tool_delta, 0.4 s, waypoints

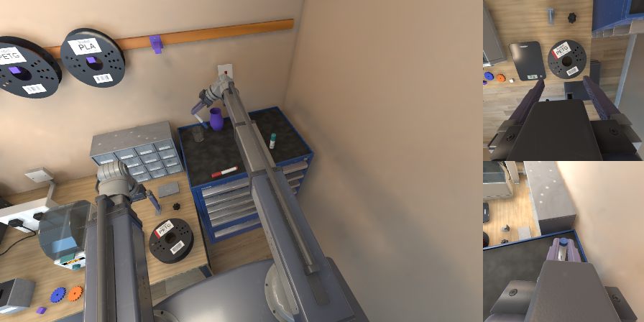R -244 621 846, -72 69 9, 3 -9 100, 16. L -363 695 332, 0 100 0, 94 0 33, 80. Camera 1776, 0 77 64, 100 0 0

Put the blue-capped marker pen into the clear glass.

R533505513494509520484 L500500500
